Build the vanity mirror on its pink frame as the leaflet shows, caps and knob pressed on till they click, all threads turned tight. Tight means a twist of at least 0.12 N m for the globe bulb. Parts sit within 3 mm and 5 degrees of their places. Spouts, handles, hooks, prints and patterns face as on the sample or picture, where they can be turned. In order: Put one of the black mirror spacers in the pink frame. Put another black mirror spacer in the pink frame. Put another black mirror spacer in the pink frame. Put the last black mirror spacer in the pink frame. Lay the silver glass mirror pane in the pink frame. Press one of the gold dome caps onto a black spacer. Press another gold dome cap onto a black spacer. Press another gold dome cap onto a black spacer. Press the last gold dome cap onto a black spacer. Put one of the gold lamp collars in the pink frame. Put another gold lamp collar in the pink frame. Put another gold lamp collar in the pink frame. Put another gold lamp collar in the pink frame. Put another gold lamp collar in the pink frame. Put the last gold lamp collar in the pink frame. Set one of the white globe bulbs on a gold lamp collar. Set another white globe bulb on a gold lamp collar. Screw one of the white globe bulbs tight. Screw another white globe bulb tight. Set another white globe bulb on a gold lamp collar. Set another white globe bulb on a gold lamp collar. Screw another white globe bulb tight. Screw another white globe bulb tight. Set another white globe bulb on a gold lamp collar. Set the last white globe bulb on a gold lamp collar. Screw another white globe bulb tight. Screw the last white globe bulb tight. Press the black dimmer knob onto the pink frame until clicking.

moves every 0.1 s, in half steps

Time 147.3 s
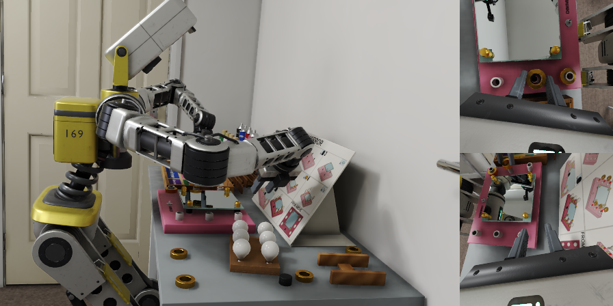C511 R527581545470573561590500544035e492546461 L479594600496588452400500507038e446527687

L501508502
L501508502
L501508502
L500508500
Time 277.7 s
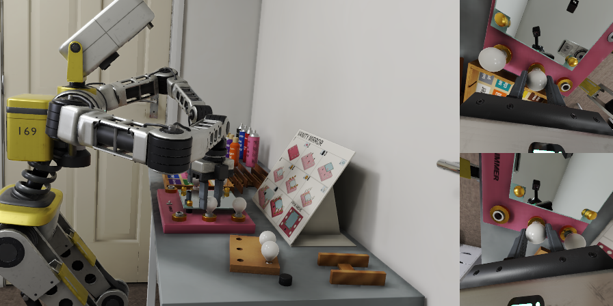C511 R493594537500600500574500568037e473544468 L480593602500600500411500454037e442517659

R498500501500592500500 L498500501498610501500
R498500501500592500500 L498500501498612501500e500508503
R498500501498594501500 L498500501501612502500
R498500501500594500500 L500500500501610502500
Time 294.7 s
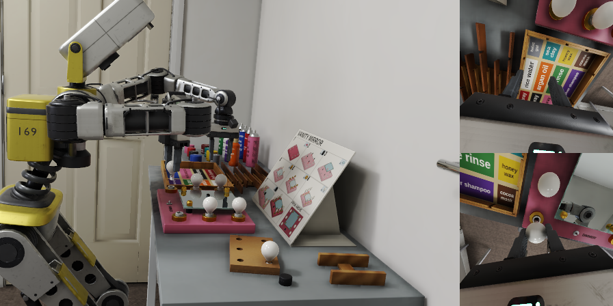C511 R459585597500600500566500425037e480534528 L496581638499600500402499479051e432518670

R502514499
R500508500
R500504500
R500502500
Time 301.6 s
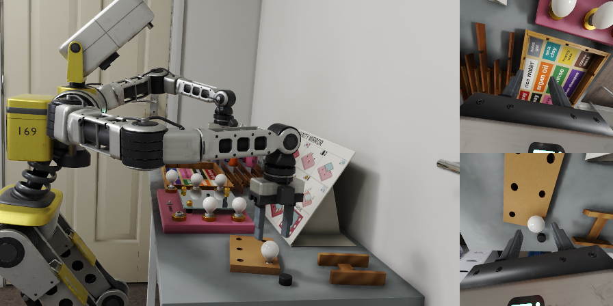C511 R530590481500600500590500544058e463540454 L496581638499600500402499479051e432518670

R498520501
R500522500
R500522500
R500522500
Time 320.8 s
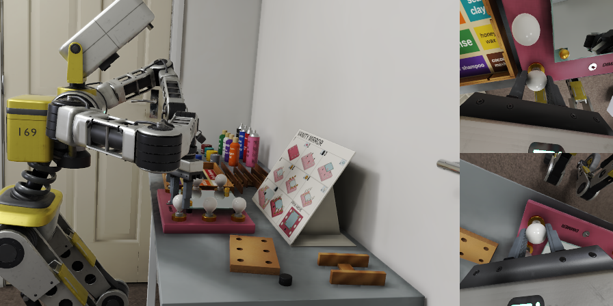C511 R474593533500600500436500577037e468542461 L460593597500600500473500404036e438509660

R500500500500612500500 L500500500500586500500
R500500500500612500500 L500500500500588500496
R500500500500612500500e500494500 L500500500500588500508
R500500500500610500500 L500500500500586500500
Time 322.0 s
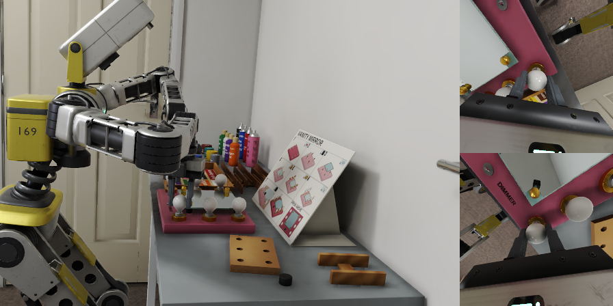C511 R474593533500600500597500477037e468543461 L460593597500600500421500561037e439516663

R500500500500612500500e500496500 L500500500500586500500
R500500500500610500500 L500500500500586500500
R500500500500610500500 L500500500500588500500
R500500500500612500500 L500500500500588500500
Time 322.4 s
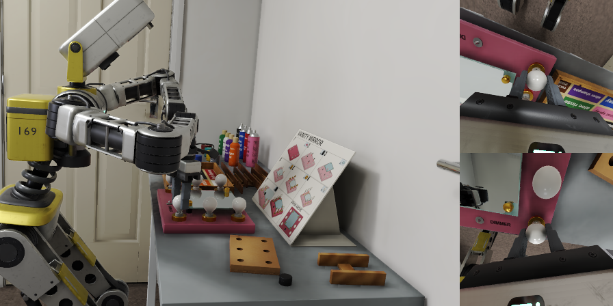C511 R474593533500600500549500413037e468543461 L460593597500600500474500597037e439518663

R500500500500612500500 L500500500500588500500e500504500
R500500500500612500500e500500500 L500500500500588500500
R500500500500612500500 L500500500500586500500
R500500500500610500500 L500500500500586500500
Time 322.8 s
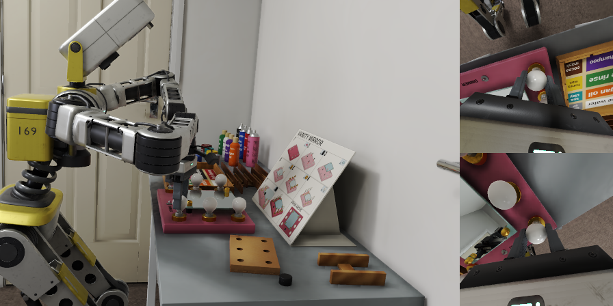C511 R474593533500600500469500405037e468543461 L460593597500600500538500592037e439519664

R500500500500610500500e500500500 L500500500501588502500
R500500500500612500500 L500500500501584502500
R500500500500610500500 L500500500500570500500
R500500500500598500500e501498504 L500500500500550500500
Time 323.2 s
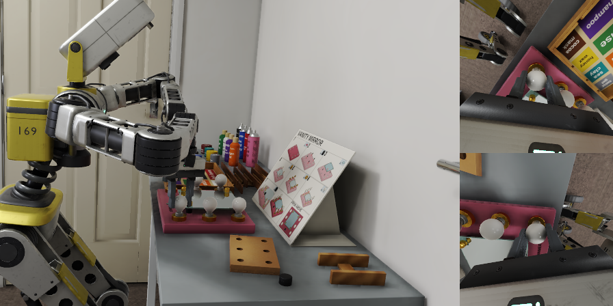C511 R474593533500600500409500457037e468544461 L460593597500600500582500558037e439521664

R500500500500562500500 L500500500500526500500
hold
L500500500500502500500
hold
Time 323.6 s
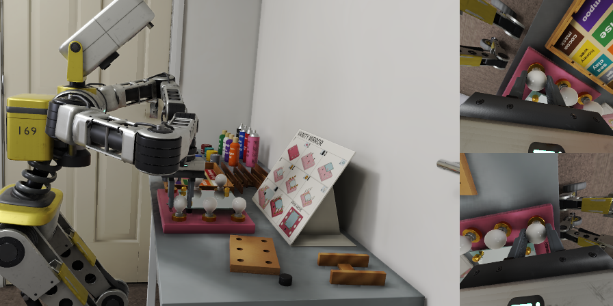C511 R474593533500600500403500475037e468543461 L460593597500600500586500551036e439521664

hold
R500500500500456500511 L500500500500482500511
R500500500500412500500 L500500500500460500500e499492498
R500500500500394500500 L500500500500438500500
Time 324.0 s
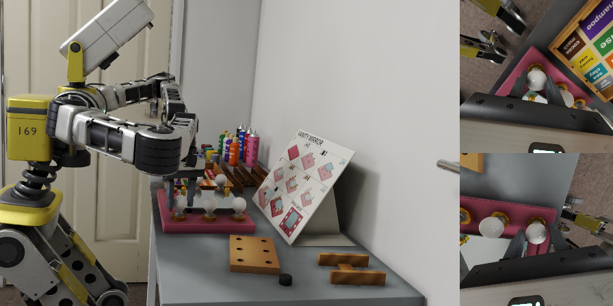C511 R474594533500600500422500438048e468543461 L460593597500600500574500567037e439521664

R500500500500392500500 L500500500500422500500
R500500500500390500500e500494500 L500500500500416500500e499494498
R500500500500388500500 L500500500500414500500
R500500500500388500500 L500500500500412500500e499490496
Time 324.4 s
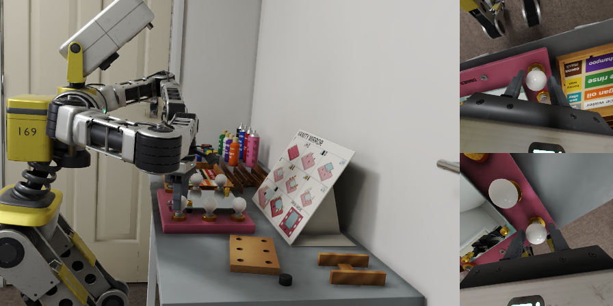C511 R474594533500600500493500400048e468543461 L460593597500600500520500598048e439520664

R500500500500388500500 L500500500500412500500
R500500500500390500500 L500500500500414500500
R500500500500390500500 L500500500500414500500
R500500500500388500500e499494498 L500500500500414500500e499488496
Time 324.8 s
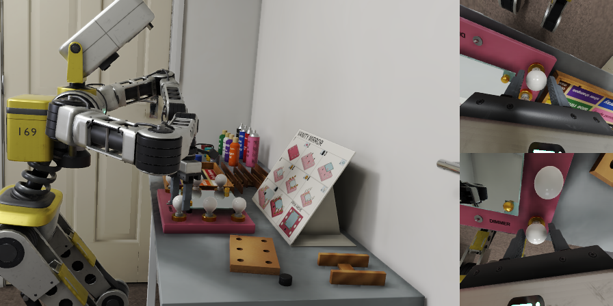C511 R474594533500600500569500427048e468543461 L460593597500600500457500590048e439518663

R500500500500388500500 L500500500500414500500
R500500500500390500500 L500500500500414500500
R500500500501390502500 L500500500500412500500
R500500500501388502500 L500500500502412499500e501488494
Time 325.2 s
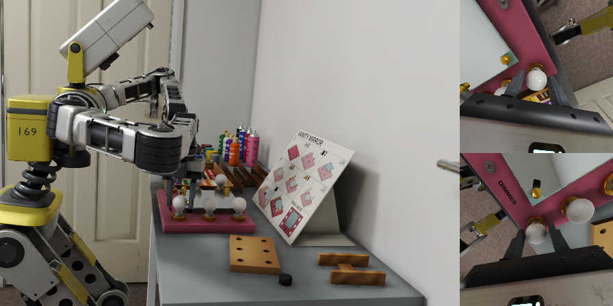C511 R474594533500600500600500491048e468543461 L460593597500600500415500553048e439516663

R500500500500388500500 L500500500502414499500
R500500500500388500500 L500500500500414500500
R500500500500388500500e499494498 L500500500500414500500e499488496
R500500500500390500500 L500500500500414500500
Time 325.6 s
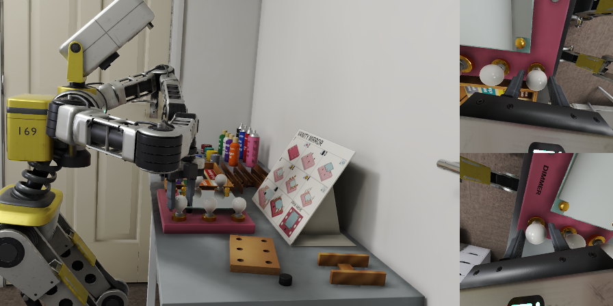C511 R474594533500600500566500575048e468542461 L460593597500600500401500483048e439514662

R500500500500390500500 L500500500500414500500
R500500500500388500500 L500500500500412500500e498488494
R500500500500388500500 L500500500500412500500
R499500498500390500500 L500500500500414500500
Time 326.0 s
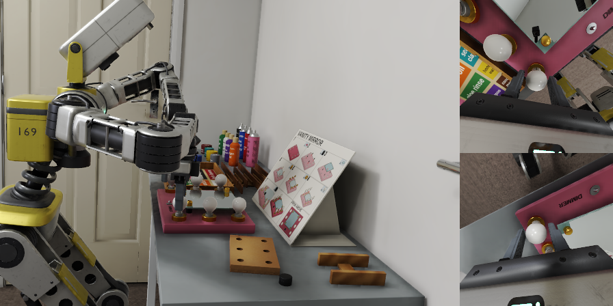C511 R474594533500600500489500599048e468542461 L460593597499600500432500427048e438512661

R500500500500390500500e500492500 L500500500500414500500
R500500500500388500500 L500500500502414499500e500484490
R500500500500388500500 L500500500502416499500
R500500500500392500500 L499500498500430500500
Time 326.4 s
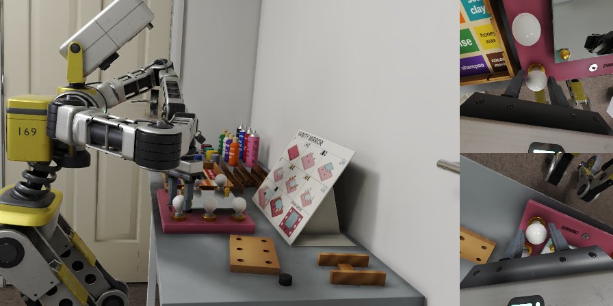C511 R473594533500600500426500567048e468541461 L460593597500600500481500402048e438509660

R500500500500402500500 L500500500500450500500
R500500500500438500500 L500500500500474500500
R500500500
L500500500
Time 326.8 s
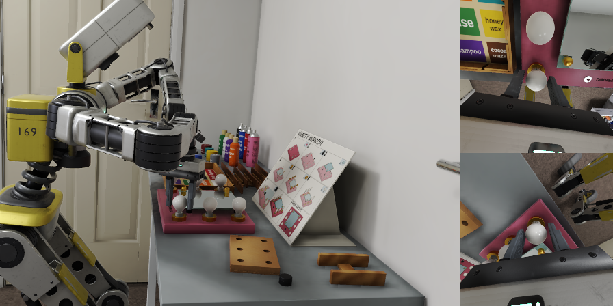C511 R473594533500600500403500526048e468542461 L460593597500600500505500400047e438508659

hold
R500500500500504500488 L500500500500504500488
R500500500500526500500 L500500500500528500500
R500500500500552500500 L500500500500556500500
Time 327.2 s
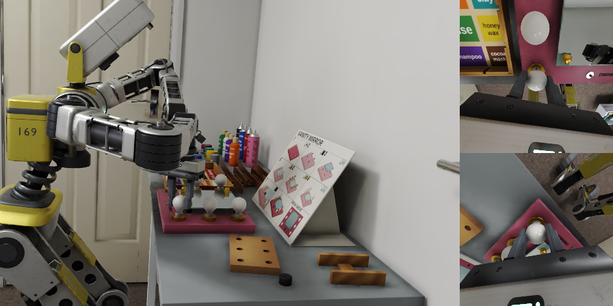C511 R474594533500600500408500539037e468542461 L460593597500600500490500400037e438509660

R500500500500580500497 L500500500500584500500e501506504
R500500500500600500500 L500500500500602500500
R500500500500610500500 L500500500500610500500
R500500500500612500496e501496504 L500500500500610500500
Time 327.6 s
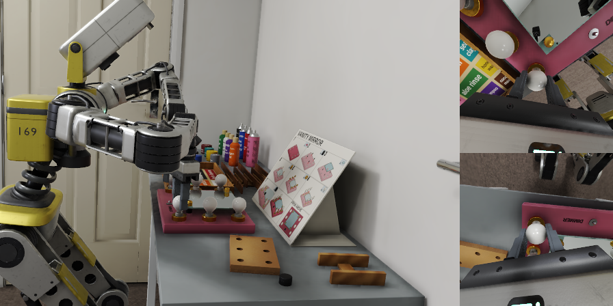C511 R473594533500600500458500591036e468542461 L460593597500600500425500434037e439512661

R500500500500610500509 L500500500500610500500
R500500500500610500500 L500500500500612500500e501510504
R500500500500612500500 L500500500500612500500
R500500500500612500500 L500500500500612500500
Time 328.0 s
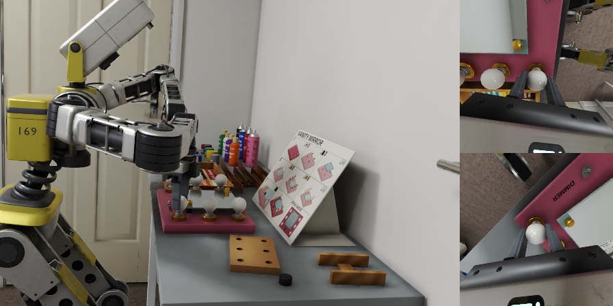C511 R473594533500600500539500592037e468542461 L460593597500600500401500511037e439514662

R500500500500612500500 L500500500498610501500e500510503
R500500500500612500500e500498500 L500500500498610501500
R500500500500610500500 L500500500500612500500
R500500500500610500500 L500500500500612500500
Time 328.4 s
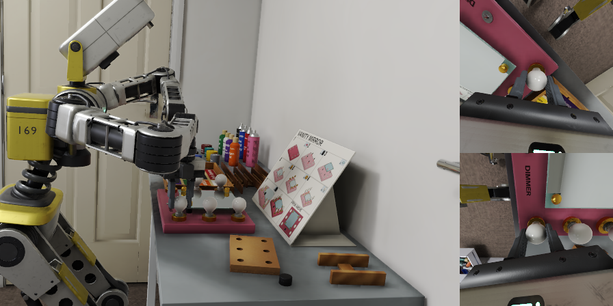C511 R474594533500600500594500534037e468543461 L460593597500600500441500581037e439516663

R500500500500612500500 L500500500500610500500
R500500500500612500500e501494502 L500500500500610500500
R500500500500610500500 L500500500500612500500e500508500
R499500498500610500500 L500500500500612500500
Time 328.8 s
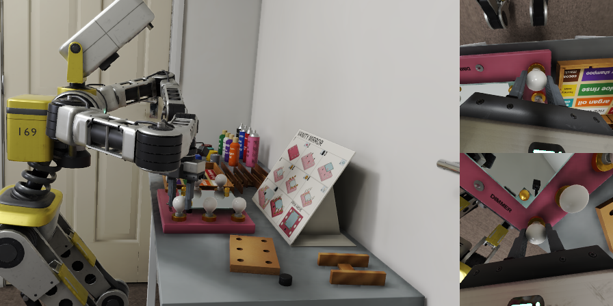C511 R474594533500600500593500463037e468542461 L460594597500600500509500600037e439519664

R499500498500612500500 L500500500500612500500
R500500500500608500500 L500500500500608500500e500504503
R500500500500592500500 L500500500500592500500
R500500500500568500500 L500500500500572500500
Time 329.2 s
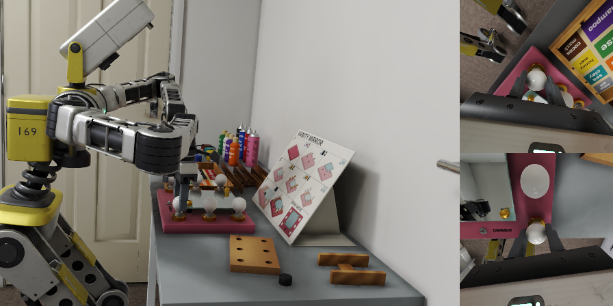C511 R474594533500600500541500409037e468543461 L460594597500600500576500565037e439521664

R500500500500538500500 L500500500500542500500
hold
hold
hold
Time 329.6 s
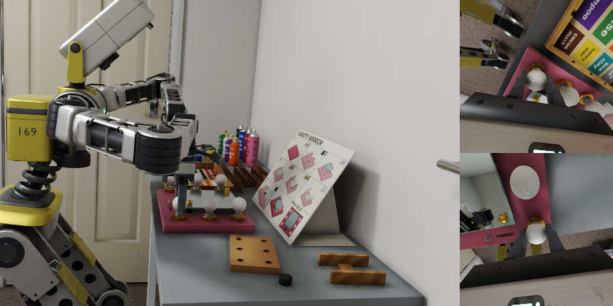C511 R474594533500600500525500403037e468543461 L460594597500600500587500550037e439521664

L500500500500470500511
L500500500500440500500
L500500500500414500500e499490498
L500500500500398500500
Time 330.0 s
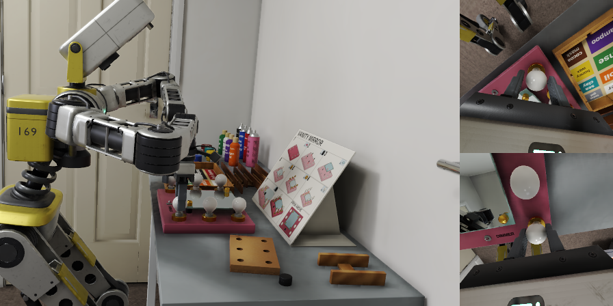C511 R474594533500600500525500403037e468543461 L460594597500600500561500579048e439521664

L500500500500390500500
L500500500500388500500e499488496
L500500500500388500500
L500500500500390500500
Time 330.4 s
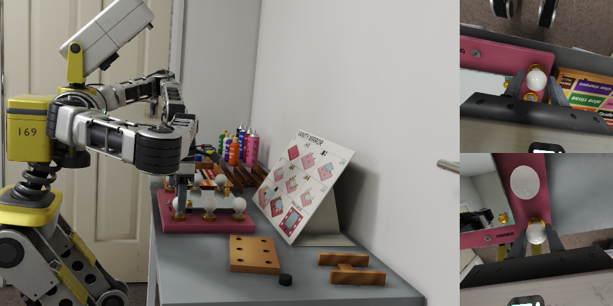C511 R474594533500600500525500403037e468543461 L460594597500600500473500596048e439518663

L500500500500390500500e500490497
L500500500500388500500
L500500500500388500500
L500500500500388500500e499488493
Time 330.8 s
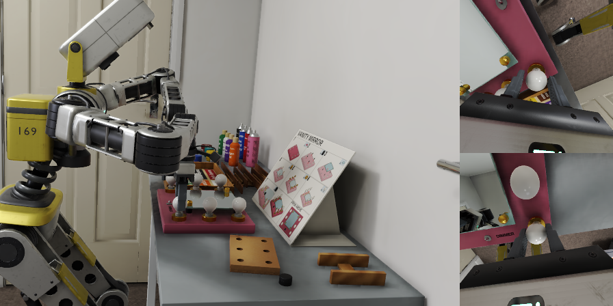C511 R474594533500600500525500403037e468543461 L460594597500600500411500545048e439517663

L500498500500390500500
L500498500500390500500
L498500501500388500500e498486494
L500500500502388499500
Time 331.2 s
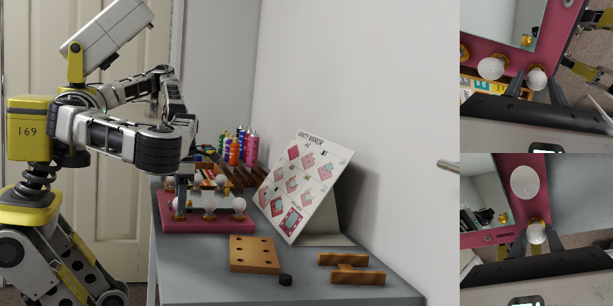C511 R474594533500600500525500403037e468543461 L460594597500600500403500475048e439514662

L499500498502390499500
L500500500500390500500e499486493
L500500500500388500500
L500500500500390500500
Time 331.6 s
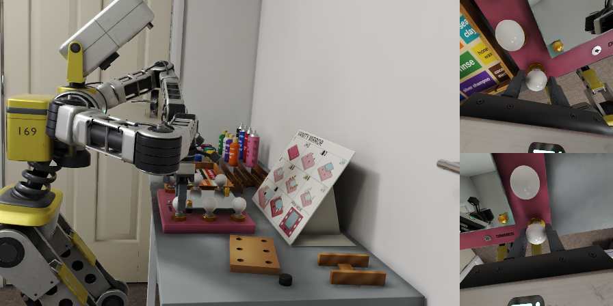C511 R474594533500600500525500403037e468543461 L460594597500600500453500412048e439511660

L500500500500406500500
L500500500500428500500e498486494
L500500500500458500500
hold
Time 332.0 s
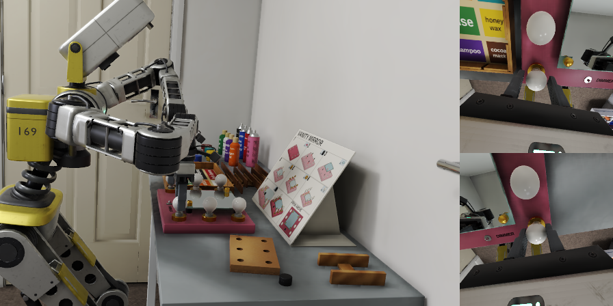C511 R474594533500600500525500403037e468543461 L460594597500600500507500400048e438508659

hold
hold
L500500500500528500487
L500500500500558500500
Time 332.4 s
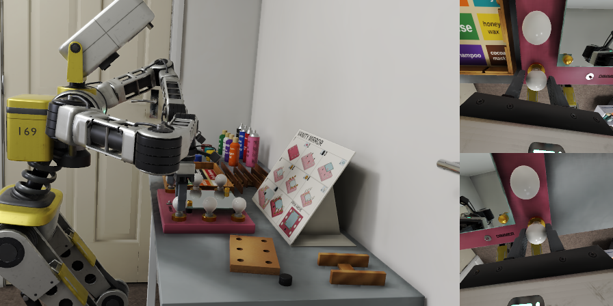C511 R474594533500600500525500403037e468543461 L460594597500600500493500400037e438509659

L500500500500584500500
L500500500500602500500e501512504
L500500500500610500500
L500500500500612500500
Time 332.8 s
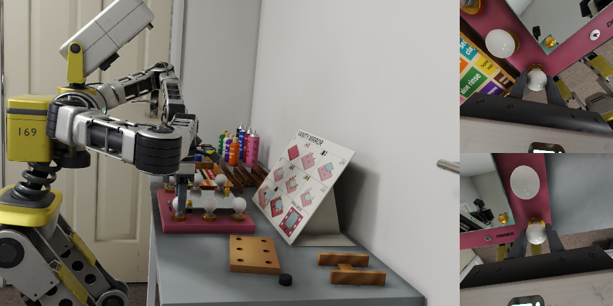C511 R474594533500600500525500403037e468543461 L460594597500600500434500425037e439512661

L500502500498612501500e502512506
L500502500498610501500
L500500500500610500500
L500500500500612500500
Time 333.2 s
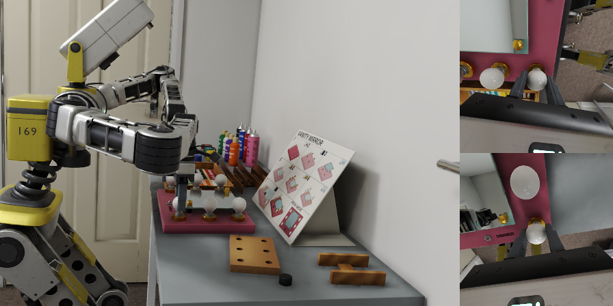C511 R474594533500600500525500403037e468543461 L460594597500600500400500509037e439515662

L500500500498612501500e500510503
L500500500498610501500
L500500500500610500500
R500500500500508500500 L500500500500608500500e501508502
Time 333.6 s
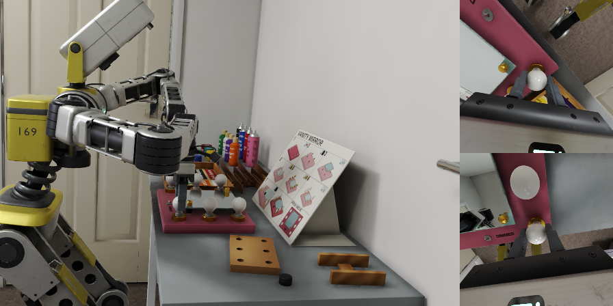C511 R474594533500600500525500403037e468543461 L460594597500600500431500572037e439517663

R500500500500546500500 L500500500500594500500
R500500500500580500500 L500500500500572500500
R500500500500562500500 L500500500500540500500
L500500500500514500500
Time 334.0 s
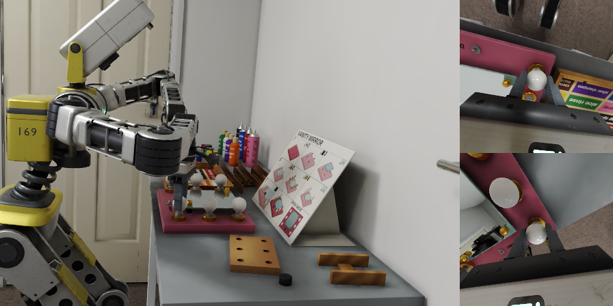C511 R474594533500600500485500401037e468544461 L460594597500600500477500597037e439519663

hold
hold
R498500501500546500500 L500500500500546500500
R498500501500584500500e500496500 L500500500500584500500e500504503
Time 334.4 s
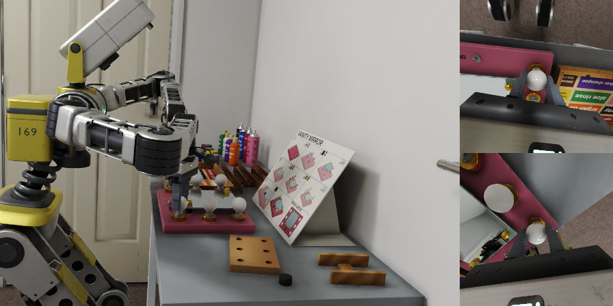C511 R474594533500600500463500407038e468544461 L460594597500600500501500600037e439519664

R498500501500564500500 L500500500500564500500
hold
R500500500501508502507
hold
